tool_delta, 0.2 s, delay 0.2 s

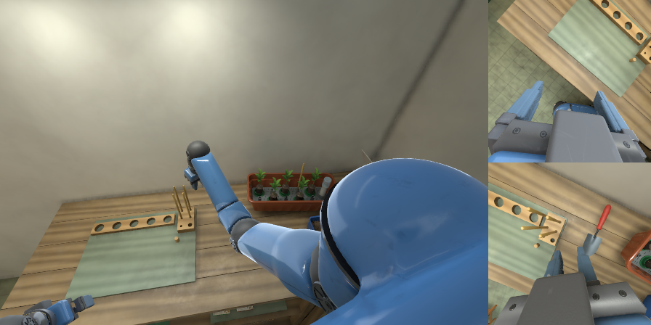R -193 674 587, -17 97 19, 73 -1 68, 28. L -446 644 122, -26 91 33, 78 0 62, 94. Base. Camera 956, 0 68 73, 100 0 0

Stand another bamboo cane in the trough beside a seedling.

R525443521506500480500 L500500500 B500500500
